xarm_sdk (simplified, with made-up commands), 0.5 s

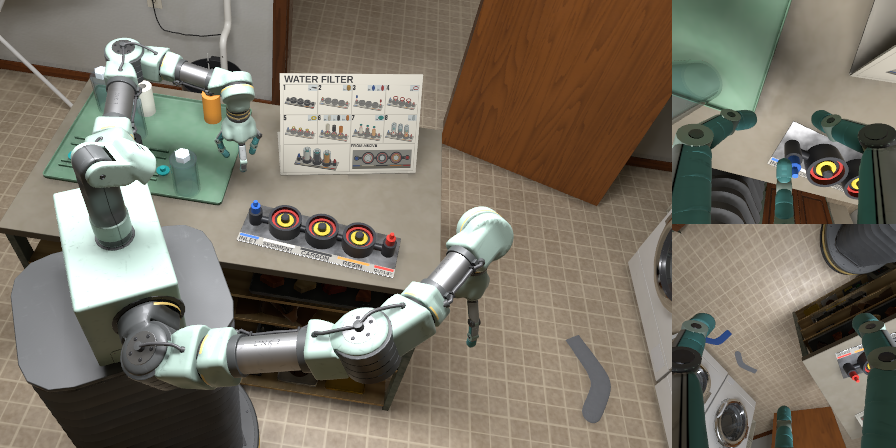R 599 -283 321, 0 0 -100, 0 100 0, 142, tips 0 -82 147, 71 41 147, -71 41 147. L 377 413 143, 1 0 -100, 93 37 1, 64, tips 0 40 147, 34 -20 147, -35 -20 146. Base. Camera 60 -722 1321, 31 55 -78, 92 -39 9
right.set_servo_cartesian([598.9, -283.2, 320.9, 180.0, 0.1, 179.9])
right.set_gripper_position(850)
right.move_thumb(0.0, -81.8, 146.7)
right.move_index(70.7, 40.8, 146.7)
right.move_middle(-70.7, 40.8, 146.7)
left.set_servo_cartesian([377.3, 412.9, 142.6, 179.5, 0.0, 111.5])
left.set_gripper_position(381)
left.move_thumb(0.0, 40.0, 146.6)
left.move_index(34.4, -19.7, 146.6)
left.move_middle(-34.7, -19.8, 146.3)
base.move(0.0, 0.0, 0.0)

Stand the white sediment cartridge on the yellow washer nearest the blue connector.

left.set_servo_cartesian([317.5, 550.0, 157.7, 179.4, -0.5, 120.6])
left.set_gripper_position(382)
left.move_index(34.4, -19.9, 146.5)
left.move_middle(-34.7, -19.9, 146.2)
base.move(-0.1, 0.0, 0.0)
